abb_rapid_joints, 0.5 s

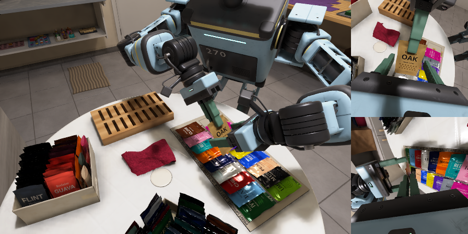R joints 117 7 -66 83 78 -66 90, 580 144 184, 21 67 -71, -22 -67 -70, 5. L joints 119 40 -70 73 124 -90 -72, 589 176 162, -22 -68 -70, -95 31 0, 76. Torso joints 254. Base. Camera 991 267 570, -64 -39 -66, -52 85 0
T_ROB_R: MoveAbsJ [117.2,6.6,-66.5,83.0,78.1,-66.0,90.0], vmax, fine, tool0;
T_ROB_R: g_MoveTo 5.2;
T_ROB_L: MoveAbsJ [118.8,40.2,-69.9,73.0,124.1,-90.1,-71.8], vmax, fine, tool0;
T_ROB_L: g_MoveTo 76.3;
Set_torso [253.5];
Set_base [0.0,0.0,0.0];

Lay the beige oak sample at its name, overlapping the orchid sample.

T_ROB_R: g_MoveTo 6.2;
T_ROB_L: MoveAbsJ [118.8,40.1,-69.9,72.8,124.1,-90.2,-71.9], vmax, fine, tool0;
T_ROB_L: g_MoveTo 60.3;
Set_base [0.1,0.1,0.0];
